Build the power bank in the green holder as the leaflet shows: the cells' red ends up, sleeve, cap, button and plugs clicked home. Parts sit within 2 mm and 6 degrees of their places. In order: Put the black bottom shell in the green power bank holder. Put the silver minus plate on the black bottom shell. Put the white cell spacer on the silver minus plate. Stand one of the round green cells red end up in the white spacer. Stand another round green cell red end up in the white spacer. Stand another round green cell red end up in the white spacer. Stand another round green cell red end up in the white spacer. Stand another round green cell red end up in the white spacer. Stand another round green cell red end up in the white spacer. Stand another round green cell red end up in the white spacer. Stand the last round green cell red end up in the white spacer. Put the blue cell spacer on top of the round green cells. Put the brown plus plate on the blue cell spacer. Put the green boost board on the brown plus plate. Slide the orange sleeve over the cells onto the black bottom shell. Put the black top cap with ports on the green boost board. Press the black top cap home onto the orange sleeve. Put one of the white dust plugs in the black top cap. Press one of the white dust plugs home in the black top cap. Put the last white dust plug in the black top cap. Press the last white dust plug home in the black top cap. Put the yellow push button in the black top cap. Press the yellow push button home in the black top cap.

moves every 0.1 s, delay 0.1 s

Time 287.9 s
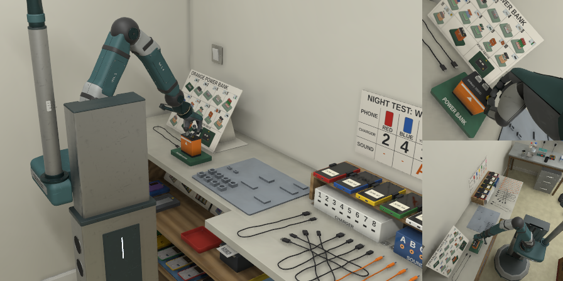C523 R481715784501600501571499571000t517535606i519555607m506544565e426592723

hold
hold
hold
R500502500
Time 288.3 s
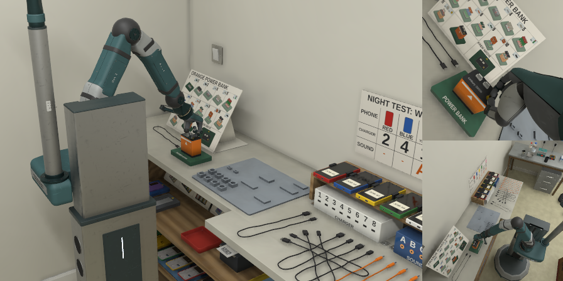C523 R482716784500600500570500571000t517535606i519555607m506544565e426593724

hold
hold
R499501500t501503499i500498500m500501500
Rt500501500i500499500
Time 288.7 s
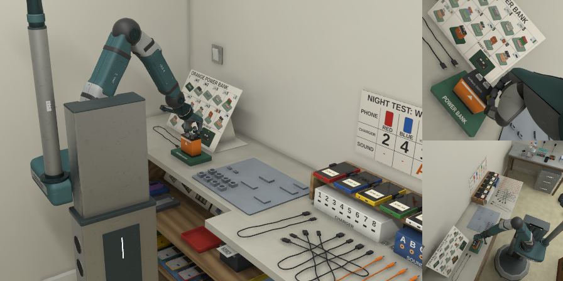C523 R482716784500600500570500571000t517535606i519554607m506544565e426593724

Rt500499500i500501500m500499500
Rt500496500i500503500m500499500
Rt500495502i500504500
Rt500497500
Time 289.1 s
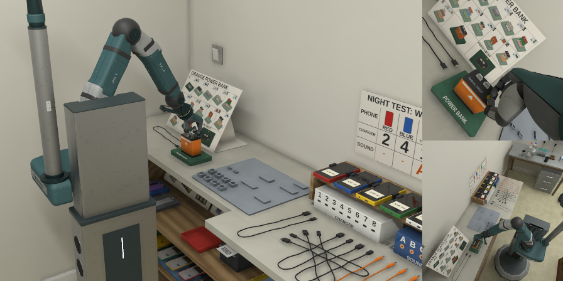C523 R481716784500600500570500571000t517534606i519556607m506543564e426593724

Rt500500499i499504500m500500502
Rt500501499m500500506
Rm500500506
R500497500m500500506
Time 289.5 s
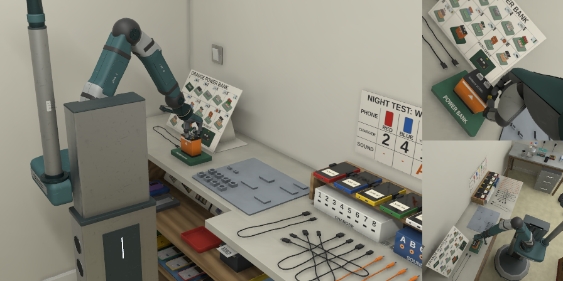C523 R481716784500600500570500571005t517532606i518560607m506543567e426593724

R500494500m500500504
R500495500
Rm500501502
R500500500500500500500
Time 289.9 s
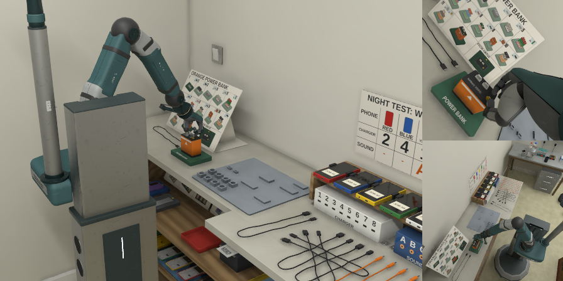C523 R481715784500600500570500571005t517532606i518561608m506543573e426592723

hold
Rt500505500i500495500
hold
Ri501495500
Ri501495500
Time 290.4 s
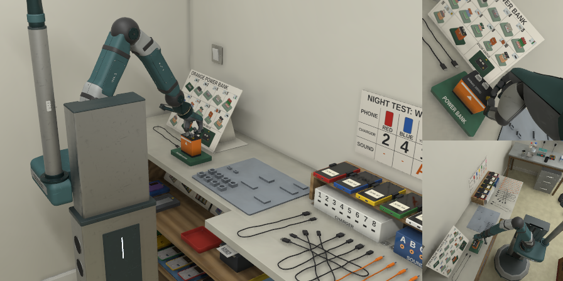C523 R481715784500600500570500571000t517536606i518558608m507544574e426592723

Ri500495500
Rt500501500i500495500
Rt500502500
Rt500504500
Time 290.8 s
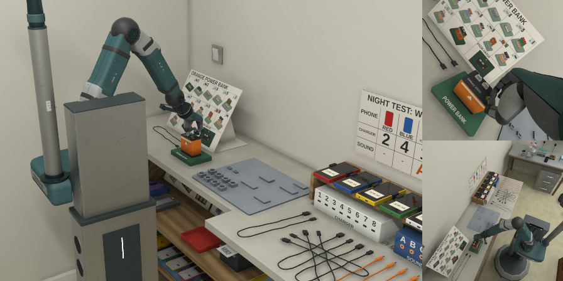C523 R481715784500600500570500571000t517538606i519553608m507544574e426592723

hold
Rt500504500
Rt501501499i501497498m500500499
Rt501501498m500500497
Rt501501498
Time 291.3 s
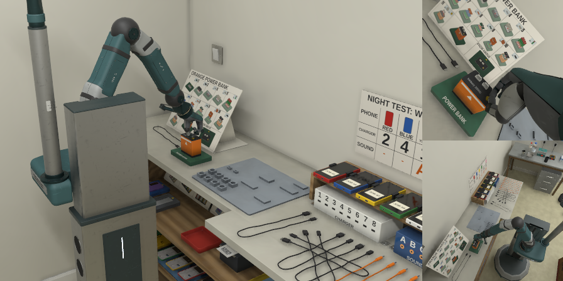C523 R481715784500600500570500571000t517540607i519552608m507544573e426592723

Rm500500497
R500503500i500498499m500500497
R500507500
R500508500
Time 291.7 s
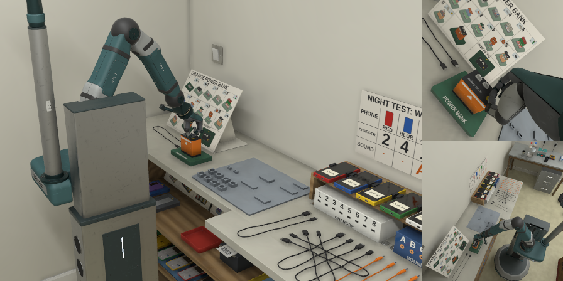C523 R481715784500600500570500571000t518540606i520551608m507544570e426593723

R500509499t501506498i501496498
R500511499t502513494i502489494m500500499
R499513499t503519489i503484489m500500498
Rt503520489i503483489m500500497
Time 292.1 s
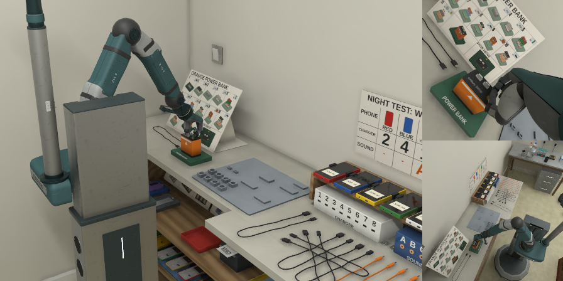C523 R482716784501600501571499571000t518539604i520550605m507544568e427593724

Rm500500497
Rm500500497
hold
R500511499t503519490i503484490
R500504499t502511499i501492501m500500501
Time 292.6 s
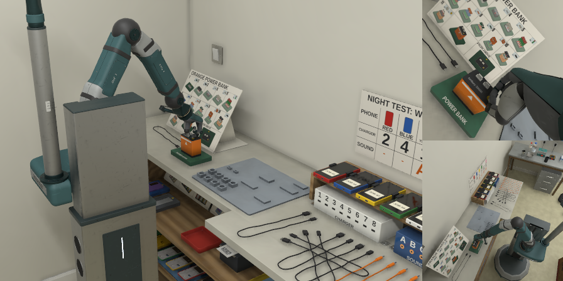C523 R481716784501600501571498571000t517540604i520550605m507544564e427593724

R499496498t500489514i497516515m500500505
R497487496t498468518i495535517m500500509
R493480493t498465514i495536513
R488475490500499500500i498533506m499500505
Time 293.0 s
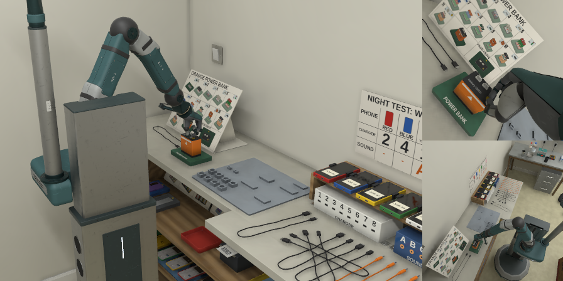C523 R481714784500600500570500571000t517536613i518552613m507544567e424591722

R482471487t499489501i500513501
R482472488500499500500i501504500
R485479490i500499500m500500501
R492489495
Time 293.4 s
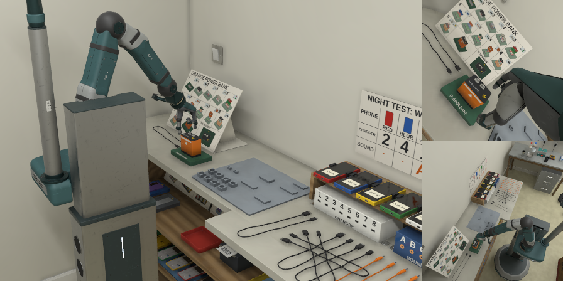C523 R474701779501600501570499572047t515505623i515591624m506544574e414585712

hold
hold
hold
R500497500t501504496i501491489
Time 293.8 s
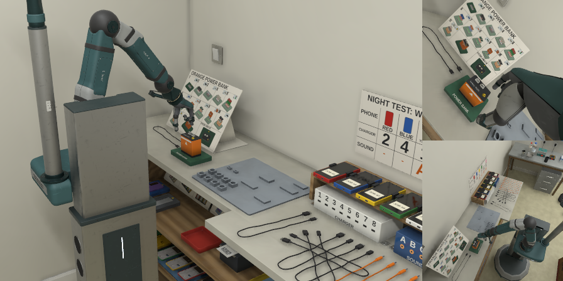C523 R472699778500600501569499572047t515504623i515589624m506544574e411584709

R500494500t501510487i501488484
Rt501511484i501490486
Rt501510487i501492493
Rt501510494i501491498
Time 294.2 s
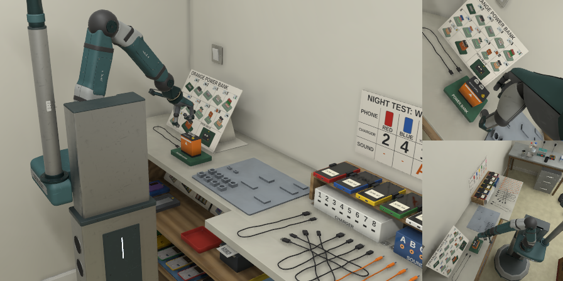C523 R472697778500600501569499572031t516514613i516577609m506544574e410584708

R500500500t501510498i502488500
Rt501510499i501490500
Ri500495500
Rt500505500i500497500
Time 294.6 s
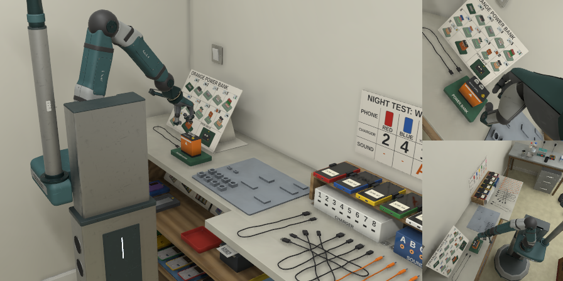C523 R472697778500600500569499572014t517526606i518565608m506544574e410584708

Rt500501501i500499500
Rt500496500i501496499m500500498 B503500500
Rt500502500i500499500m501500500 B514500500
Rt500501499i500498499m501500500 B529500500
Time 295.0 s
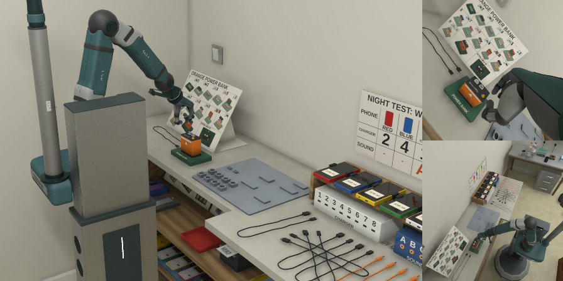C523 R472697778500600501569499572009t518529607i518562608m506543574e410584708

Rt500504499i500497499m500500498 B542500501
Rt500500499i500499500m499500500 B551500501
Rt500502499i500498499m499500499 B557500500
Rt500501501i500502501m500500502 B558500500
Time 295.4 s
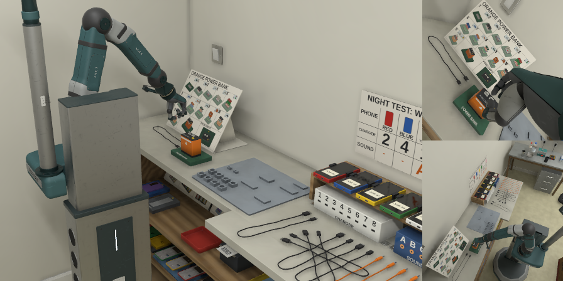C523 R464697790500600500569499572006t518531606i518560607m507543573e401584722

Rt500501501 B554500501
B546500501
B534500500
B520500500
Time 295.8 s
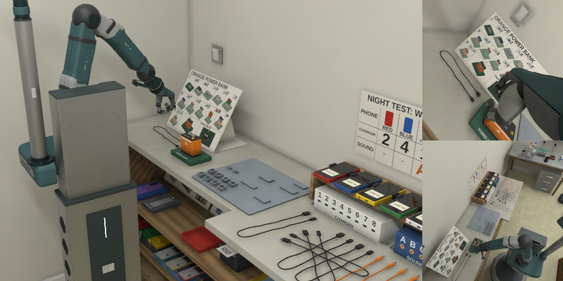C523 R450697812500600500569500572005t517532606i518561608m506543574e388584742

hold
hold
hold
hold
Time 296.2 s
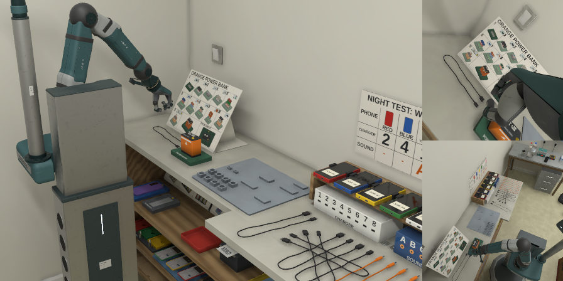C523 R447697816500600500569499572005t517532607i518561608m506543574e386584746

hold
hold
hold
hold
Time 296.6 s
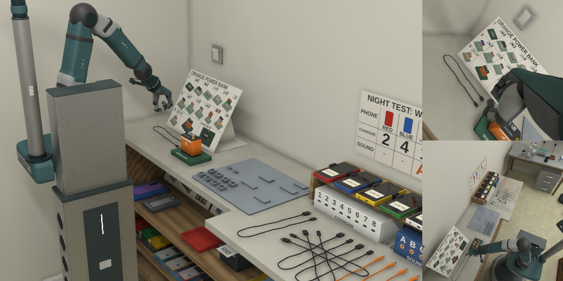C523 R447697816500600500569499572005t517532607i518561608m506543574e386584746

R508503492500503500500
R517506483500506500500
R525510476500509500500
R531512470500511500500
